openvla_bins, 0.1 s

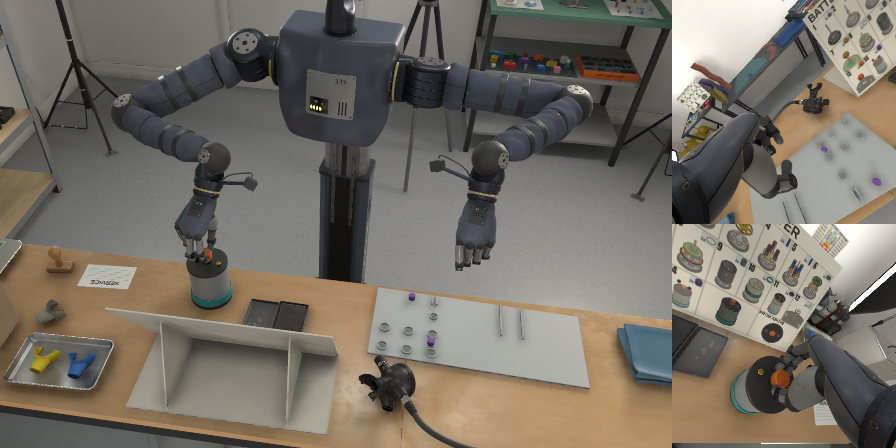R -302 67 1376, -2 75 66, -39 60 -70, 20, tips 15 28 124, 24 63 125, 6 63 125, -10 40 61, -21 39 55. L 262 78 1253, -3 75 66, 27 -63 73, 15, tips 17 -26 107, 17 -68 108, 6 -43 74, -10 -41 66, -22 -39 60. Base. Camera 1112, 3 -75 -66

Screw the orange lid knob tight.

128 128 128 127 135 135 17 127 124 129 128 131 129 128 131 129 128 128 128 128 128 128 128 128 128 128 128 128 40 128 128 128 128 128 128 128 128 128 128 128 128 128 128 128 128 128 128
